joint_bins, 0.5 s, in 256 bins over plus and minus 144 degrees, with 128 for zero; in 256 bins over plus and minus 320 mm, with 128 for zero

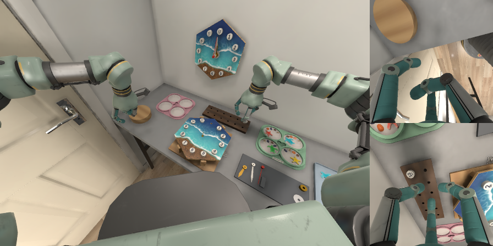R joints 94 60 -97 98 -121 104 90, 492 -371 108, 0 1 -100, -8 100 1, 32, tips 0 -24 146, 21 12 147, -21 12 147. L joints 104 31 -105 102 -122 105 -85, 519 176 151, 10 17 -98, -49 -85 -19, 46, tips 0 -28 102, 28 -16 147, -28 -16 147. Torso joints 379. Base. Camera 103 -13 560, 64 -10 -76, -15 -99 0

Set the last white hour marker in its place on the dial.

120 127 129 120 129 120 126 58 128 128 128 128 128 128 128 128 128 128 128 128 128 128 128 128 82 128 128 128 128 128 128 128 128 128 128 128 128 128
